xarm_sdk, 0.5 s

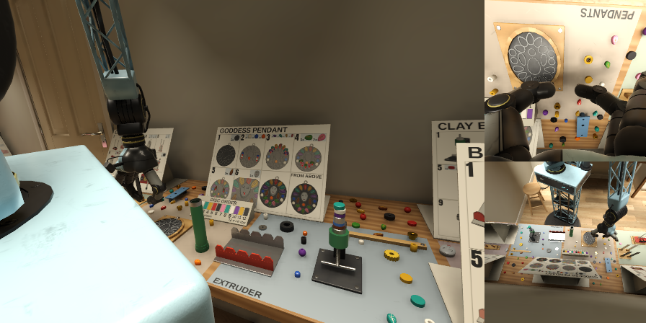R 303 541 865, -1 2 -100, -41 91 3, 30, tips 0 -28 158, 30 122 159, 0 25 160, -30 124 157. Camera 153 -163 1141, 59 77 -26, 78 -62 -8
arm.set_servo_cartesian([303.1, 541.3, 865.5, 178.5, 0.0, -155.9])
arm.set_gripper_position(166)
arm.move_thumb(0.0, -27.7, 157.7)
arm.move_index(30.3, 122.5, 159.0)
arm.move_middle(0.0, 25.4, 160.3)
arm.move_ring(-30.3, 124.2, 157.0)

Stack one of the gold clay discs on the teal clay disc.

arm.set_servo_cartesian([299.0, 612.0, 818.8, 178.2, 0.1, -145.5])
arm.set_gripper_position(167)
arm.move_thumb(0.0, -28.4, 157.7)
arm.move_index(30.3, 125.3, 156.2)
arm.move_middle(0.0, 25.5, 160.2)
arm.move_ring(-30.3, 123.7, 157.6)
